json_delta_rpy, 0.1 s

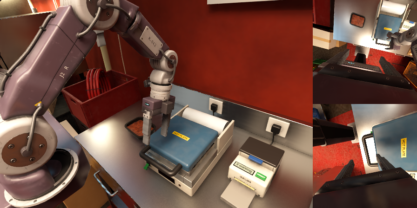R 382 -194 273, -30 -2 -95, 95 5 -30, 80. L 345 9 593, 0 0 -100, 0 -100 0, 110. Camera 81 -570 698, 56 65 -52, 71 -70 -11

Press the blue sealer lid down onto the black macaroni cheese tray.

{"done": true}
